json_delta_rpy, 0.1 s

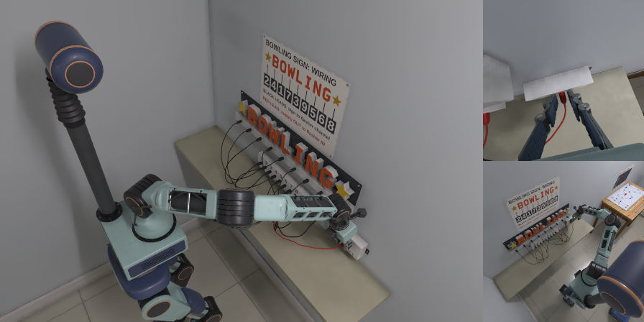R 583 -375 102, 35 -1 -94, -1 -100 1, 30. Base. Camera -145 -784 1205, 41 60 -68, 83 -56 1

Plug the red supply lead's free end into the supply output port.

{"arm": {"position": {"x": -2.3, "y": 0.0, "z": 5.4}, "grip": 0.28}}
